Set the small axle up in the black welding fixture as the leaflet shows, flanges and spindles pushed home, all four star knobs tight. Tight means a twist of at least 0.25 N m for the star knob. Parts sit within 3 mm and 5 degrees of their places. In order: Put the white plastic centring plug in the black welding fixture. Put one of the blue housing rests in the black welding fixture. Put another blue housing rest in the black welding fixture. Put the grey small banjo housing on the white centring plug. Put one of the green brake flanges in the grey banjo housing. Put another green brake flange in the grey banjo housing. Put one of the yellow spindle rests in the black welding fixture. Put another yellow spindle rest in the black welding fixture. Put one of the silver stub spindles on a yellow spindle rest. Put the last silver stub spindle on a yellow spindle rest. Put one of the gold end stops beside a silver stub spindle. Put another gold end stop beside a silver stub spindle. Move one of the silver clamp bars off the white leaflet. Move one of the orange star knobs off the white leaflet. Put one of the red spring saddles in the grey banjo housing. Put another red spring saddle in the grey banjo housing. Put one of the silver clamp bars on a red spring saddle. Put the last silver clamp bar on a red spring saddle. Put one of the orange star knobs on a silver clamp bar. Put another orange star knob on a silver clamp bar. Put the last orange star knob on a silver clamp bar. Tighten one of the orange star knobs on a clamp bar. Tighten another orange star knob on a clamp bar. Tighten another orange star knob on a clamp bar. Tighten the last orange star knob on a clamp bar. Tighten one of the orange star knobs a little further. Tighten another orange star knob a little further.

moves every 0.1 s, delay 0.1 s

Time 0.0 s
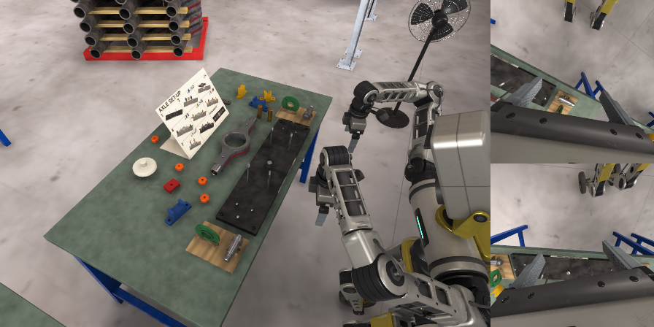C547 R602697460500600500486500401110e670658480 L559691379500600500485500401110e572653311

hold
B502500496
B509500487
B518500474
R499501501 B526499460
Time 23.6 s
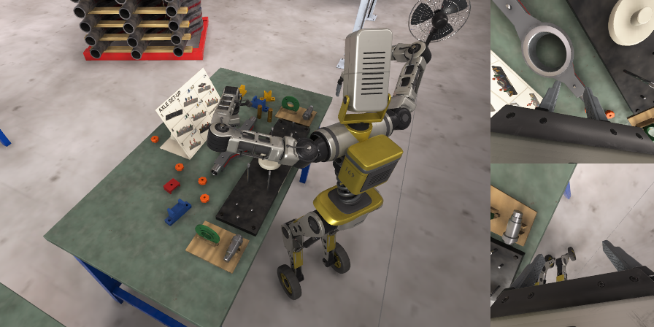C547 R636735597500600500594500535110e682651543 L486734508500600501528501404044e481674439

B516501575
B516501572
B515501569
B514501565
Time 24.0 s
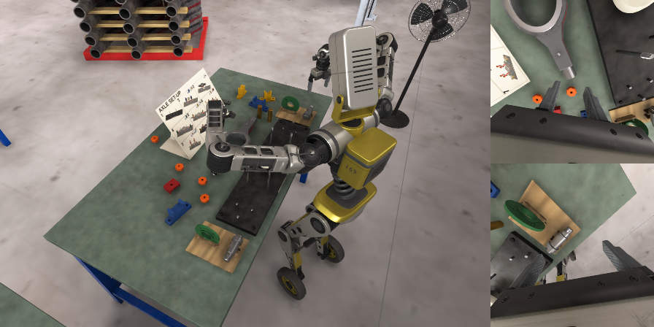C547 R598735605500600500583500555110e654651563 L472734485500600501549501413044e483674416

B512501560
R501500500 B511501555
B511500550
B510500545
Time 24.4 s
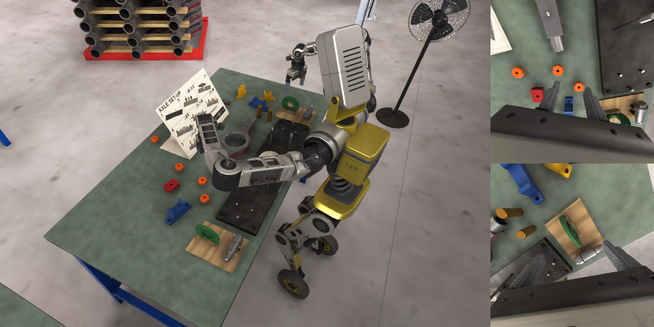C547 R567735605500600500572500569110e629651574 L465734463500600500564501423044e489674397

L500500501 B508500539
R501500500 B507501533
B506500527
B504500521
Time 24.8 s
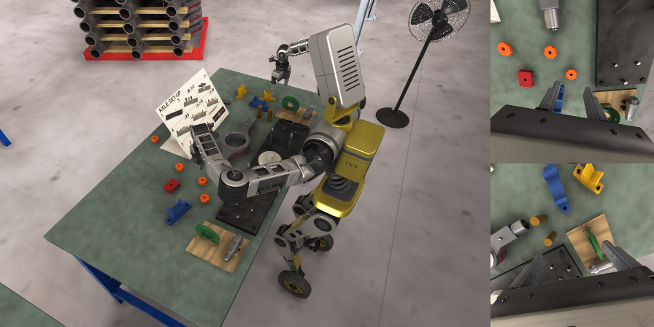C547 R548735602500600500564500577110e612651579 L462734450499600500572501431044e494674386

L500500501 B503500515
R501500500 L500500501500501500500 B502500508
R501500500
R501500501
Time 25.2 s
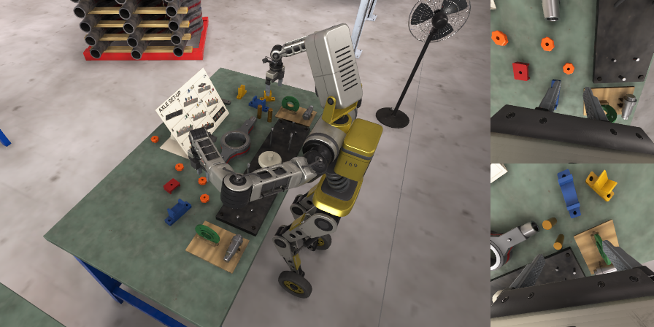C547 R542735601500600500561500579110e605651580 L461734446500600500574501433044e496674382

hold
hold
L500500500
hold
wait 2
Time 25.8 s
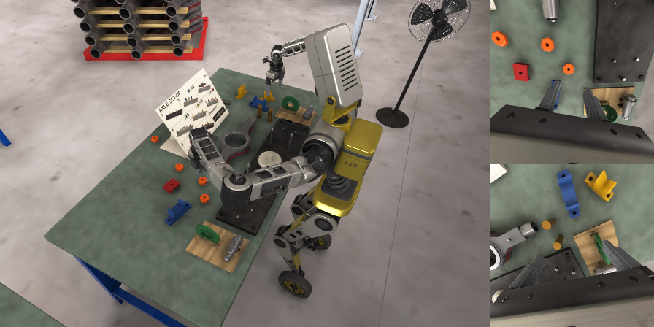C547 R542735601500600500561500579110e605651580 L462734446500600500574501433044e496674382

R501499501
R504498502
R507496504501501500500
R510494506
R512492508502502499500
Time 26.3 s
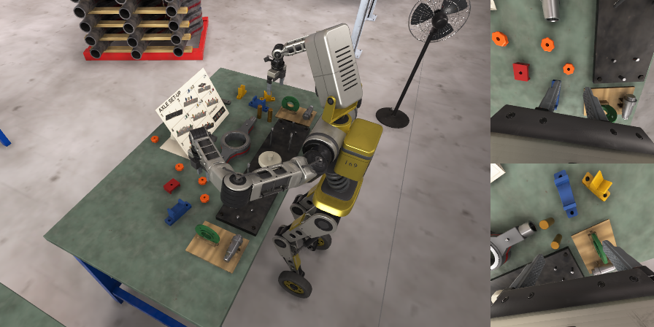C547 R544733603500600501561500579110e607651580 L462734446500600500574501433044e496674382

R515492508502502499500
R518491509502502500500e515494497
R521490510502502500500e517494496
R523489509501503499500e519495496
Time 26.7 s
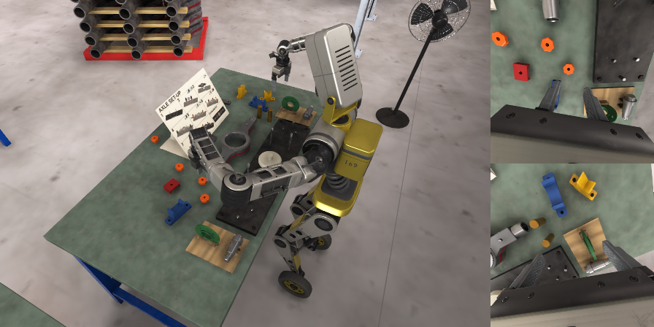C547 R552729607500600504564497577110e613649580 L462734446500600500574501433044e496674382

R525490508501503499500e521497496
R527491508501503499500e523498496
R529492506500503499500e525500495
R530493505500503500500e526501495
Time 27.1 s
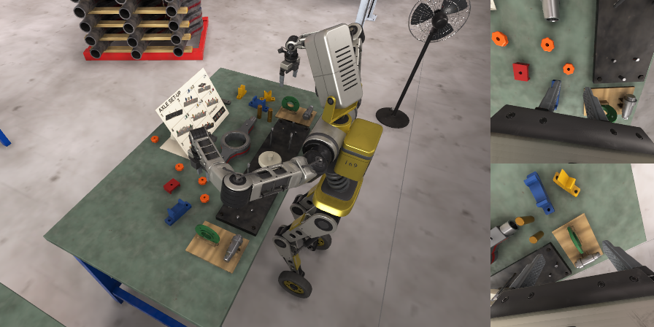C547 R563725610501600505567495574110e622647578 L462734446500600500574501433044e496674382

R529495502499502500500e527503495
R529497500498502500500e527505495
R528500498498502500500e527508495
R526503495498501500500e527511496
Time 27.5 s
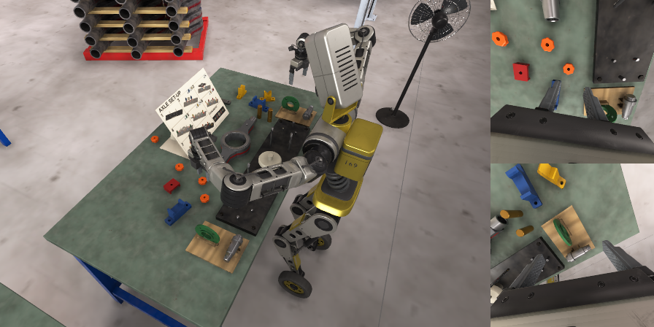C547 R576723611501600503570497572110e635649576 L462734446500600500574501433044e496674382

R524505493497500501500e526513496
R521507490496499501500e524516496
R517509488495498501500e522519498
R513510486495497501500e520520499
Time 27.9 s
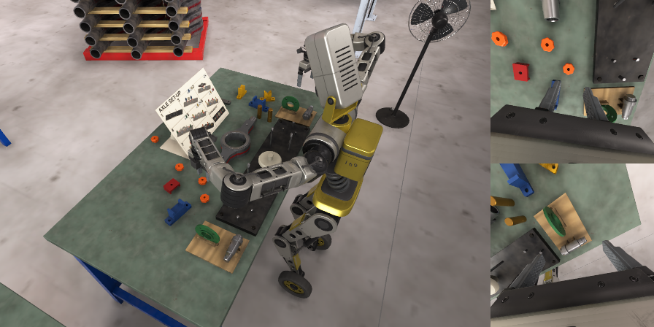C547 R586726607499600498569502572110e647655574 L462734446500600500574500433044e496674382

R510511484495496502500e518521499
R506512483495495502500e515523500
R502512482496494502500e511525502
R498511481496492502500e508525503
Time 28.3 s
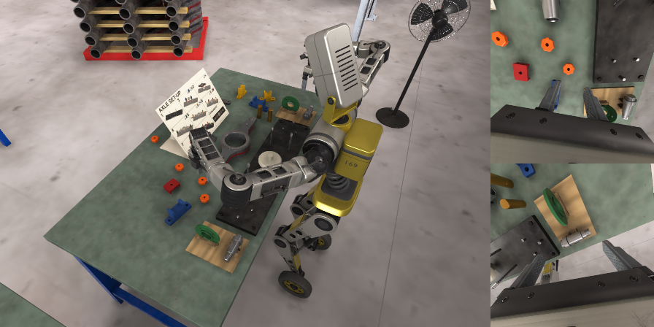C547 R590731600496599491564510576110e655664573 L462734446500600500574501433044e496674382

R495510480496491502500e505524504
R493509480497490502500e502523505
R491507481498490502500e500521505
R490506482498489501500e496520507
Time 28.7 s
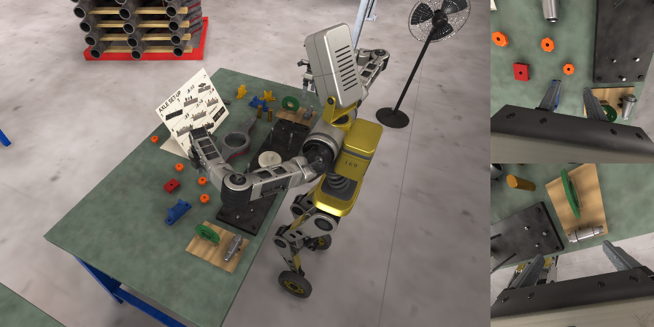C547 R587735592495599485552516584110e658675575 L462734446500600500574501433044e496674382

R488505482499488501500e494520508
R488503483500488502500e493517507
R488501485501488501500e492515508
R489499486502488501500e490512508
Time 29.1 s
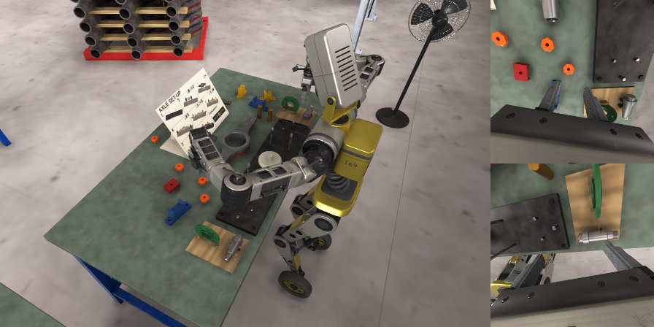C547 R582737584495599483536517592110e656683578 L462734446500600500574501433044e496674382

R489498487502488501500e491509508
R490498488502489500500e490506507
R491497489503490500500e489504508
R492497491504490500500e490504506
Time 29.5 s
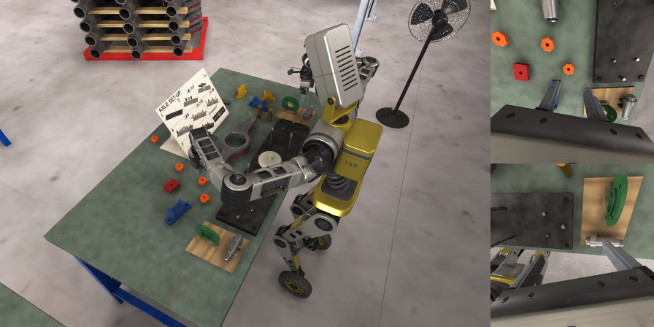C547 R577736578498599487517513598110e650688582 L462734446500600500574501433044e496674382

R493496493504491500500
R493496494504492500500
R494496495504492500500
R495496496504493500500
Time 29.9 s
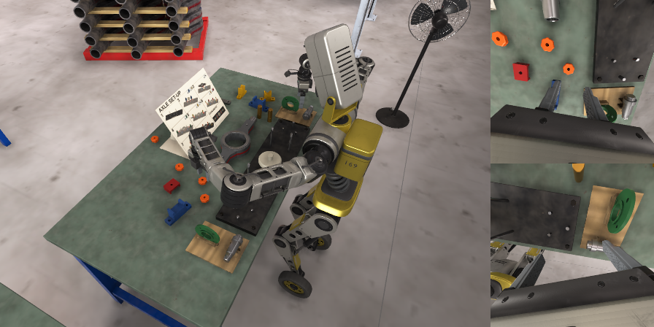C547 R574734575499600493504507600110e646689584 L462734446500600500574501433044e496674382

R497496497504494500500
R497497497503495500500
R498497498502496499500
R498498499502497499500e496497502
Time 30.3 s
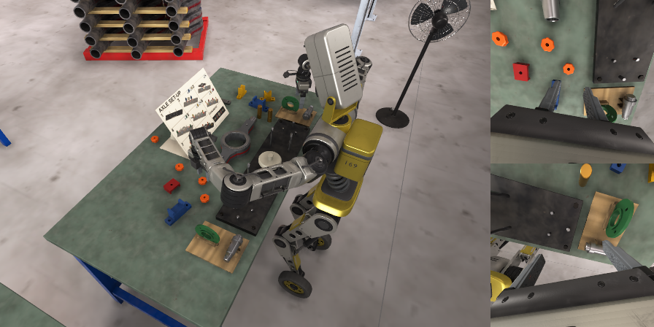C547 R573733574500600498497502600110e644689585 L462734446500600500574501433044e496674382

R499499499
R500500499501499500500
R500500499
hold
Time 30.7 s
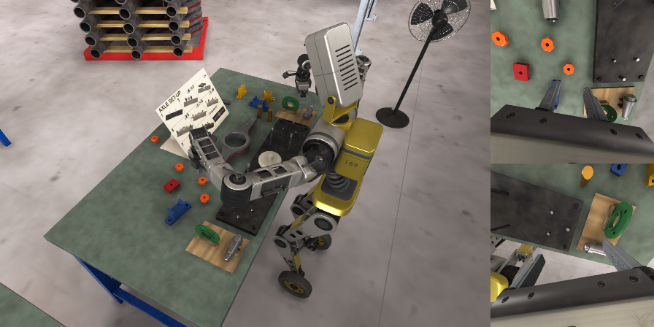C547 R573732573500600500494500600110e643688585 L462734446500600500574501433044e496673382

hold
hold
R493503507500503500460 L497502498500500500522
R485507515500506500460 L493505496
R477511523500508500467 L489509494500499500500
